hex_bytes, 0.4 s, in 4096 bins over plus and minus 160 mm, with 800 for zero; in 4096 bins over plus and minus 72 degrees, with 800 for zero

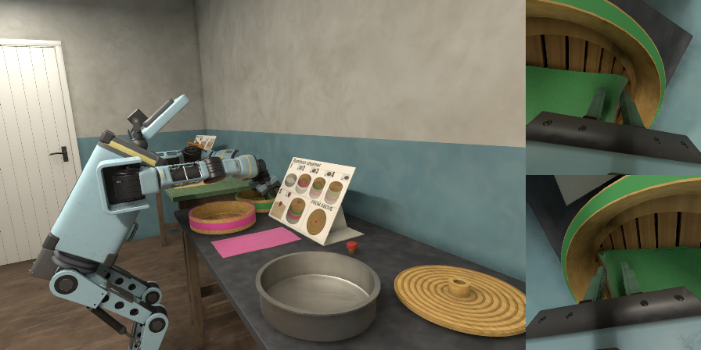R 46 433 1588, 42 88 20, -80 47 -37, 28. L 6 433 1677, 42 88 20, 81 -47 36, 28. Base. Camera 1267, -1 18 98, 100 6 0

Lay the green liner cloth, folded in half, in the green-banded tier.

80071A56F7F88047FFB557FC8DF56D800800800B78800800800
